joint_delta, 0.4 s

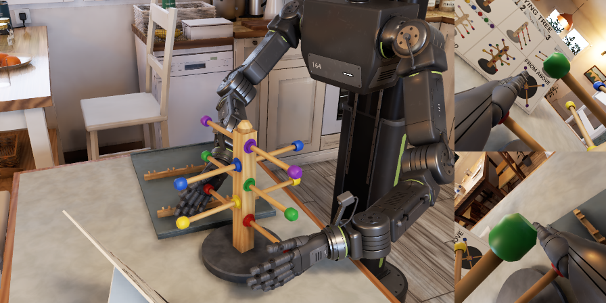R joints 52 2 -66 67 14 -44 148, 646 144 92, 39 87 -29, 69 -48 -54, 25, tips 47 87 62, 22 120 81, 4 129 86, -14 122 82, -34 103 71. L joints 23 31 -2 65 108 -38 12, 650 322 106, 45 -89 -7, -88 -45 12, 25, tips 47 -87 62, 23 -121 81, 3 -129 86, -15 -122 82, -33 -103 71. Torso joints 698. Base. Camera 1090 822 611, -53 -73 -44, -81 59 0

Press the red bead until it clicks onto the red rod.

R500502502505501496500501t500500500i500500500m500500500r500500500l500500500 L496496500504498505499501t500500500m500500500r501501500l500500500 B500500500
